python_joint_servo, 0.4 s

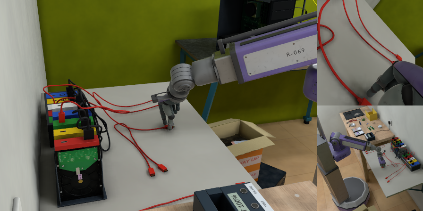R joints 44 69 29 -38 -60 75, 368 -430 18, -7 6 -100, -24 -97 -4, 7, tips 15 30 122, 16 71 123, 7 34 73, -8 29 68, -18 30 60. Torso joints 705. Base. Camera 1020 436 604, -52 -74 -43, -82 57 2
arm.servo_j([0.764, 1.207, 0.029, -0.659, -1.041, 1.313])
arm.gripper.move(0.007)
arm.move_thumb(0.015, 0.030, 0.122)
arm.move_index(0.016, 0.071, 0.123)
arm.move_middle(0.007, 0.034, 0.073)
arm.move_ring(-0.008, 0.029, 0.068)
arm.move_little(-0.018, 0.030, 0.060)
torso.move(0.705)
base.move(0.000, 0.000, 0.000)

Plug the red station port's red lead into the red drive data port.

arm.servo_j([0.777, 1.260, 0.012, -0.639, -1.077, 1.266])
arm.gripper.move(0.012)
arm.move_thumb(0.015, 0.026, 0.122)
arm.move_index(0.015, 0.070, 0.123)
arm.move_middle(0.006, 0.036, 0.084)
arm.move_ring(-0.009, 0.031, 0.074)
arm.move_little(-0.018, 0.031, 0.066)
